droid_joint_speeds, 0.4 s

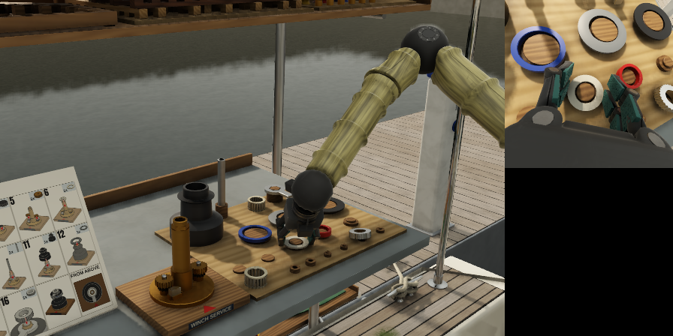R joints 124 26 50 119 -99 -88 -37, 689 -157 39, 35 -54 -76, -84 -55 0, 60. Torso joints 550. Camera 210 1055 684, 42 -84 -34, -89 -45 1

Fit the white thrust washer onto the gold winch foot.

[0.05, 0.00, 0.01, 0.00, 0.05, -0.01, -0.03, 0.50, 0.000]
